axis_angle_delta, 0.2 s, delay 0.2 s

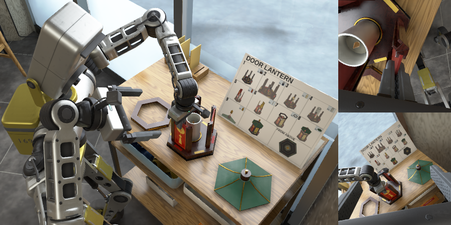R 321 -167 548, 73 49 -48, 43 -87 -24, 110. L 401 128 160, -9 8 -99, -66 -75 0, 3. Base. Camera 410 -696 1133, -4 67 -74, 100 5 -1

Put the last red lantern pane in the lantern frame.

right position: 0.0 0.0 0.0
left position: 0.1 -0.1 0.0; rotation: -0.35 0.84 -0.41 0.1; gripper: 2.1
base: 0.0 0.0 0.0
